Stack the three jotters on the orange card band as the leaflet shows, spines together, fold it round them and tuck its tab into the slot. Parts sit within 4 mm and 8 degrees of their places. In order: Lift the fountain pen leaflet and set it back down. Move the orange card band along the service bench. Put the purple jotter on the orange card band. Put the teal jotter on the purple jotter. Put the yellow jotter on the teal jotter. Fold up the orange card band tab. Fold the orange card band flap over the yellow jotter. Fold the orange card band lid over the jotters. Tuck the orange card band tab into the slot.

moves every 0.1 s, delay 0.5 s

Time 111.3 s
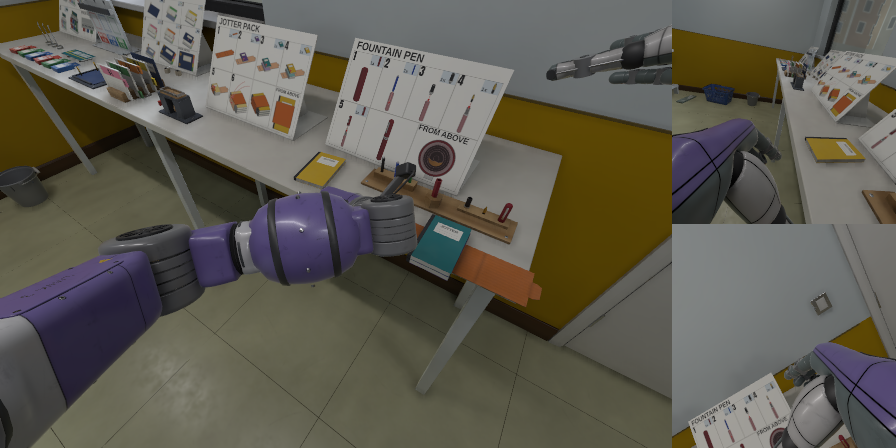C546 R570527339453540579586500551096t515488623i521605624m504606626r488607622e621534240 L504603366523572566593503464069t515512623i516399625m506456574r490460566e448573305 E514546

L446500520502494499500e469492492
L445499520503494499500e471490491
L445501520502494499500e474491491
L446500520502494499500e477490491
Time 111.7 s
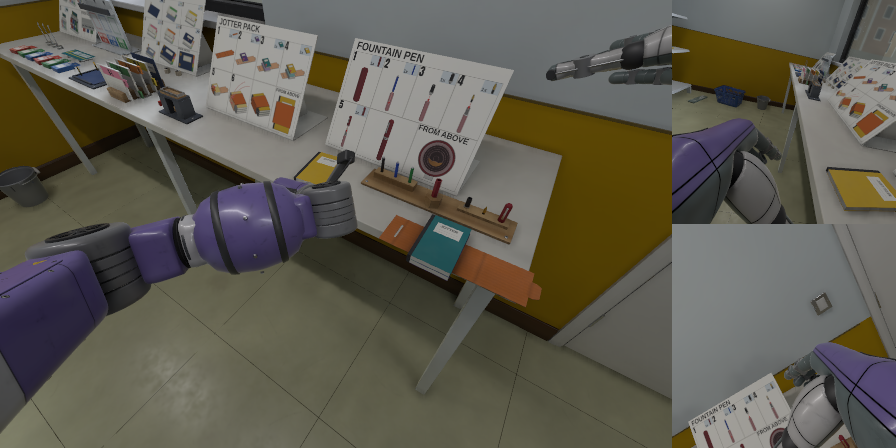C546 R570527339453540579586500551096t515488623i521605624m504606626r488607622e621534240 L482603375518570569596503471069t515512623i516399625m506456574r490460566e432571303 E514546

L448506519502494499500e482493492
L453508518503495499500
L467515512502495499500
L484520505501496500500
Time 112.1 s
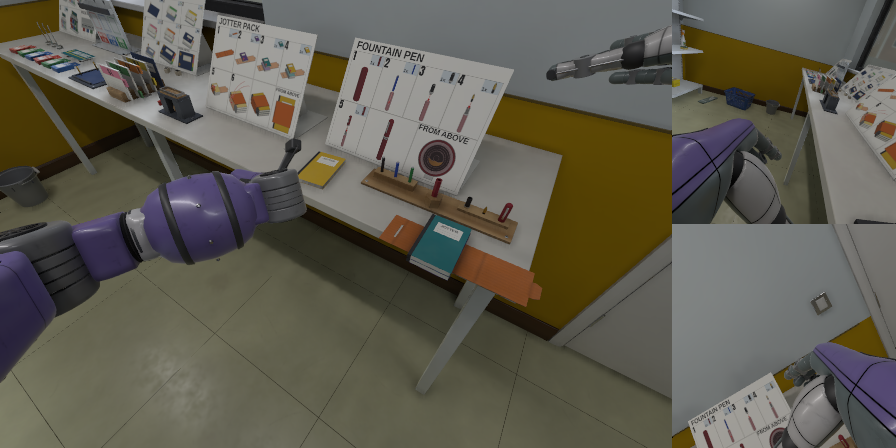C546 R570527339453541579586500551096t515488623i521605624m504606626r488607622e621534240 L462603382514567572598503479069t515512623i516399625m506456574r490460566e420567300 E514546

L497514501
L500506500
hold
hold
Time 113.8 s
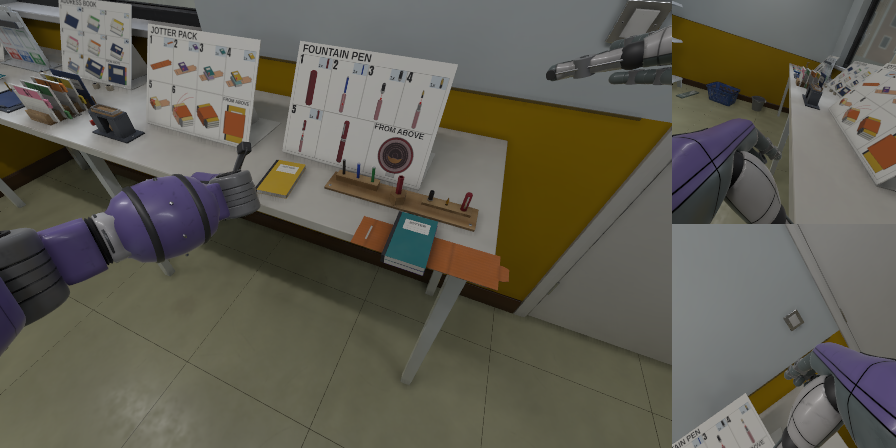C546 R570527339453540579586500551096t515488623i521605624m504606626r488607622e622534242 L437610392507564576599501490069t515512623i516399625m506456574r490460566e413567293 E514546

hold
hold
hold
hold
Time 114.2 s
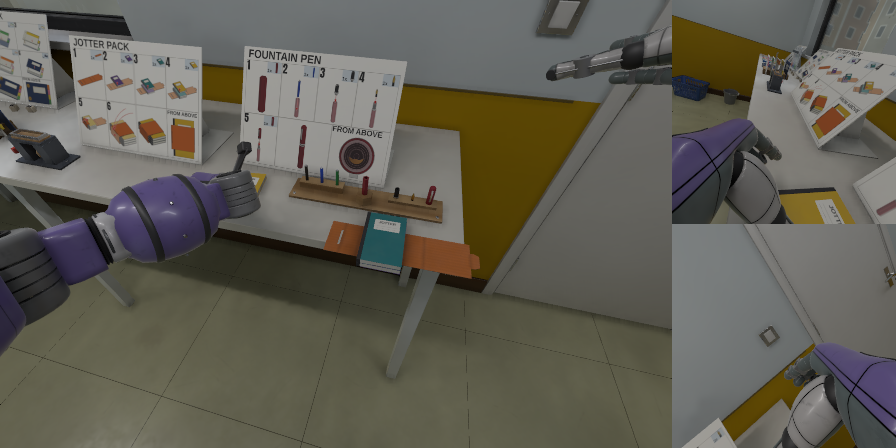C546 R570528339453541579586500551096t515488623i521605624m504606626r488607622e622534240 L437610392507564576600501490069t515512623i516399625m506456574r490460566e413567295 E514546

hold
hold
hold
hold
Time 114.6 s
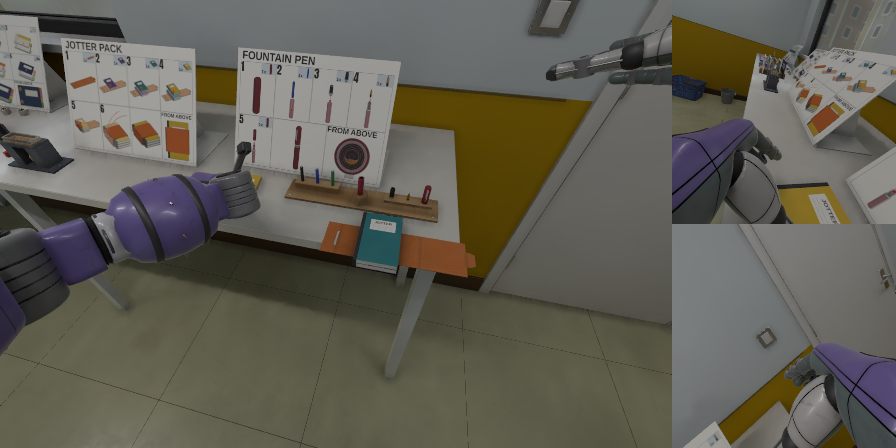C546 R570528339453540579586500551096t515488623i521605624m504606626r488607622e621534240 L437610392507564576599501490069t515512623i516399625m506456574r490460566e413567297 E514546

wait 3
L500509500
L500519500
L500527500
L500527500e510517495
L500523499e510517494
L500518499e508513495
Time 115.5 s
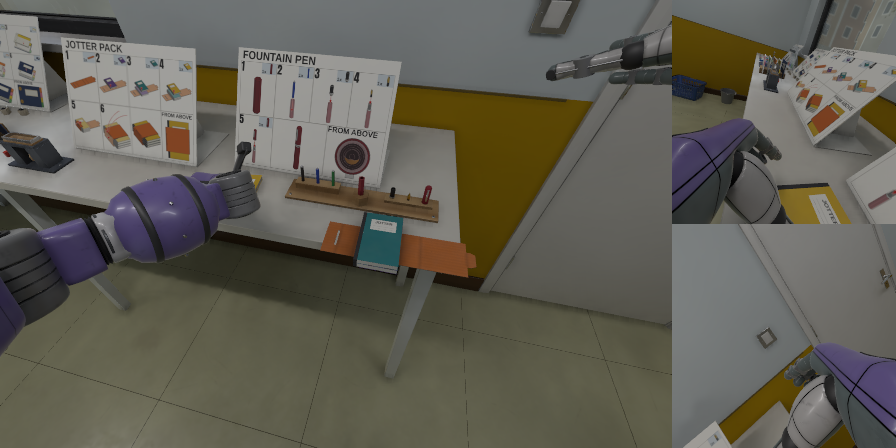C546 R570527339453540579586500551096t515488623i521605624m504606626r488607622e621534240 L437610392507564576599501490069t515512623i516399625m506456574r490460566e413567296 E514546

L500509500e504506498
Le501503499
hold
Lt500493501i500502500
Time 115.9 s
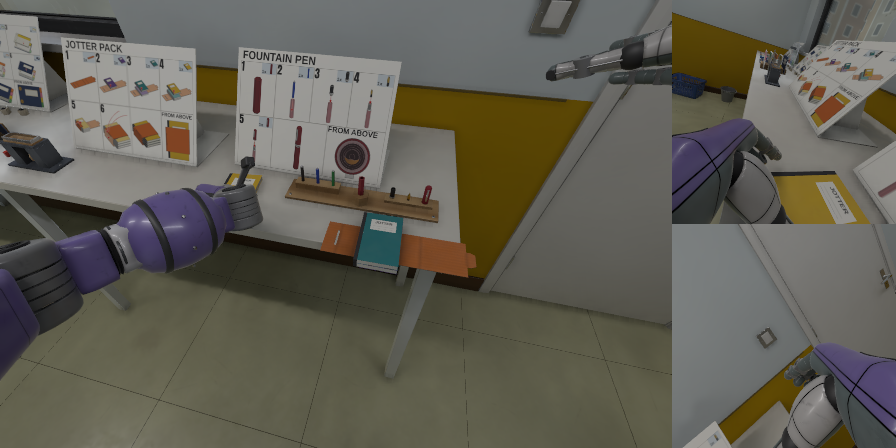C546 R570527339453541579586500551096t515488623i521605624m504606626r488607622e621534240 L437619392507564576599501490069t515512623i516399625m506456574r490460566e416571295 E514546

Lt500491501i500504500
Lt500491501
Lt500492502i500501501
Lt500477503i500517502m500500498r500500498
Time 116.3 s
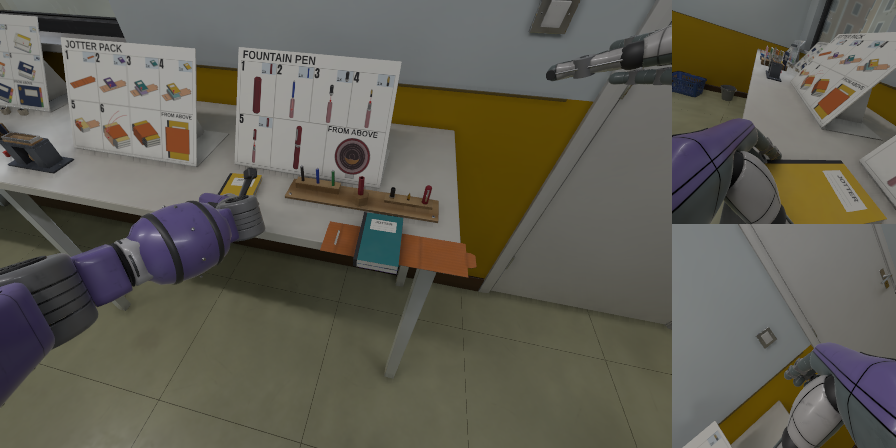C546 R570527339453541579586500551096t515488623i521605624m504606626r488607622e621534240 L437624392507564576599501490069t515512623i516399625m506456574r490460566e418574294 E514546

Lt501462501i501533501m500500497r500500497
Lt501459499i501541500m500500497
Lt502459498i502541499m500500497r500500497
Lm500500497r500500497
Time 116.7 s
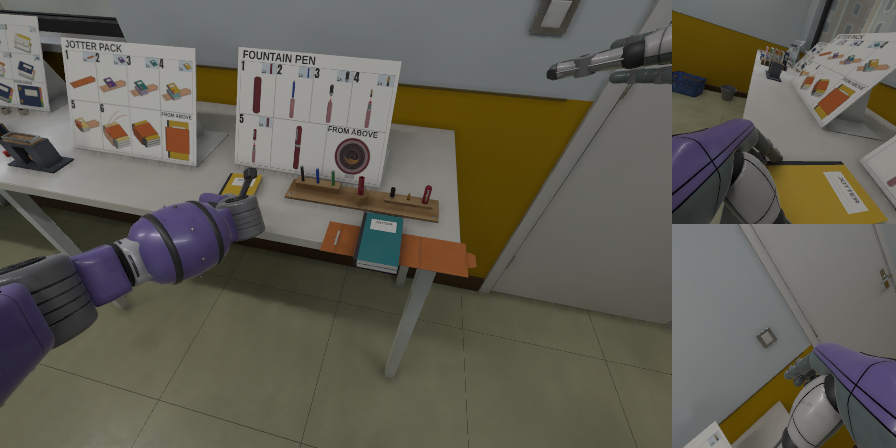C546 R570527339453540579586500551096t515488623i521605624m504606626r488607622e621534240 L437624392507564576599501490062t515507624i516403626m506456574r490460566e418574294 E514546

Lm500500497
Lm500500497r500500497
L500499500
L500490500m500500497r500499497
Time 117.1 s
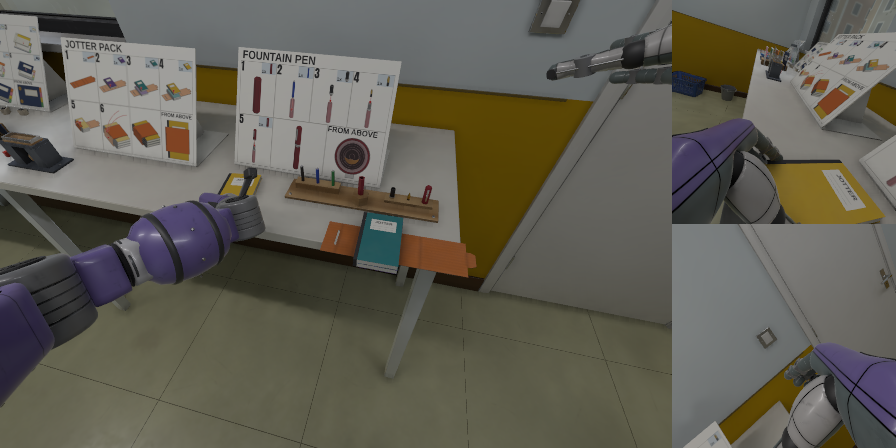C546 R570527339453540579586500551096t515488623i521605624m504606626r488607622e621534240 L437624392507564576599501490058t515503625i515404627m506456571r490460563e418574294 E514546

L501480498
L505475486502502499500m500500497r500499498e484498489
L509476471504504499500e478506477
L513480458507506499500e477514467
L517484452508506499500m500499499r500499499e482519463
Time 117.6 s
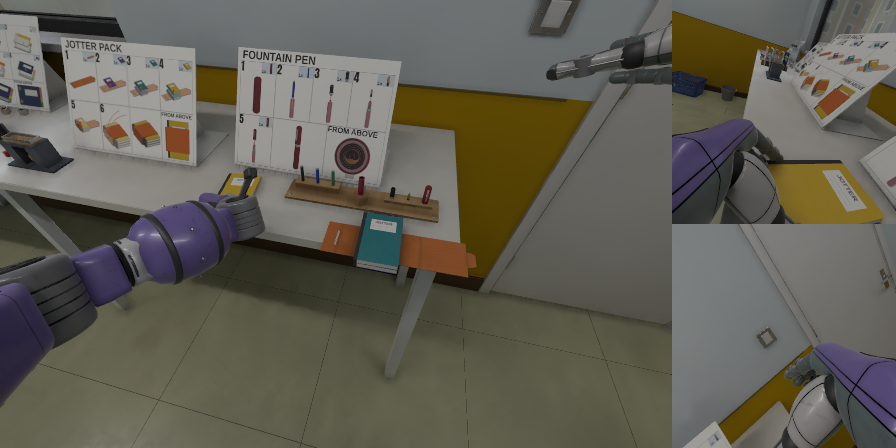C546 R570527339453541579586500551096t515488623i521605624m504606626r488607622e621534240 L437623392507564576599501490058t515503625i516404627m506456567r490460559e418574294 E514546

L525488455507506499500e494525465
L534490461506504499500e507526474
L544494469504503499500
L550496478503501500500e533526496
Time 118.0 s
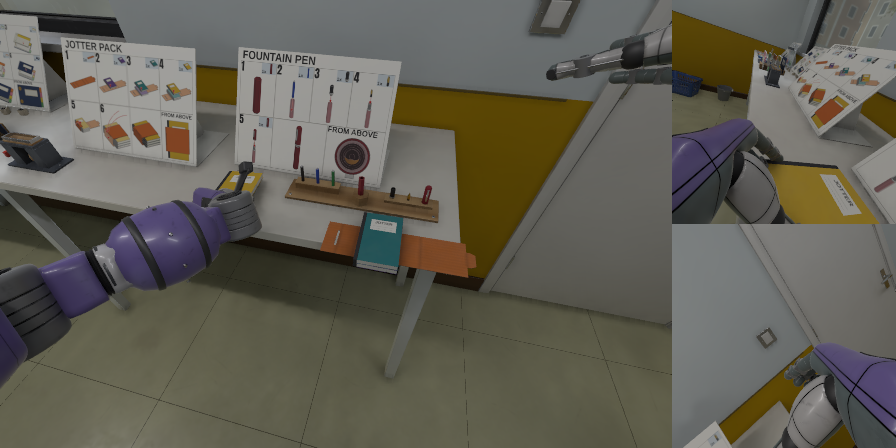C546 R570527339453540579586500551096t515488623i521605624m504606626r488607622e621534240 L440614384510562578599501486057t515503625i516404627m506456563r490458557e412574290 E514546

L555499484e546530498
L555499487e552530495
L557499486e550521501
L554500486e544511506
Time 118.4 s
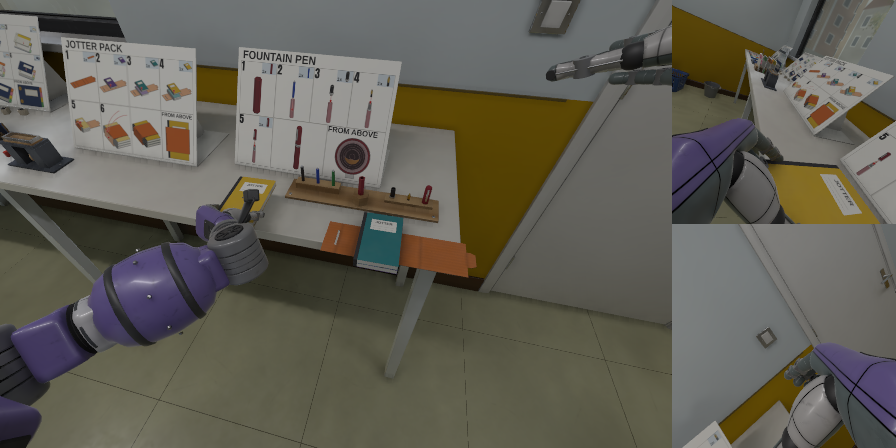C546 R570527339453541579586500551096t515488623i521605624m504606626r488607622e621535240 L451609367517554582598501479058t515503625i516404627m506455563r490457556e409583277 E514546

L555499487500500500500e544507508
L555500488499500500500e547505506
L556500488498501500500e549503505
L554500488497501500500e548499504
